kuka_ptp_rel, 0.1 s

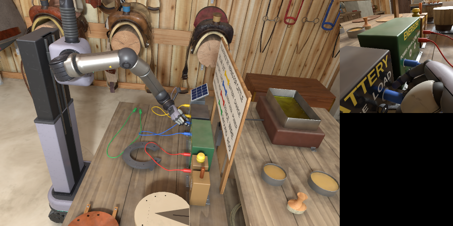R joints 109 -1 25 82 63 66 27, 639 -115 64, 81 2 -59, 2 -100 0, 18, tips 12 19 104, 12 63 105, 6 36 60, -8 34 54. Torso joints 786. Base. Camera 562 -1122 759, -1 84 -54, 100 6 7

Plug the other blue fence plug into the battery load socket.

PTP_REL {A1 0.20, A2 0.00, A3 0.08, A4 0.17, A5 0.09, A6 0.07, A7 -0.05}
GRIP(21.5)
SET_ring({ring_x 0.0, ring_y -0.4, ring_z 1.0})
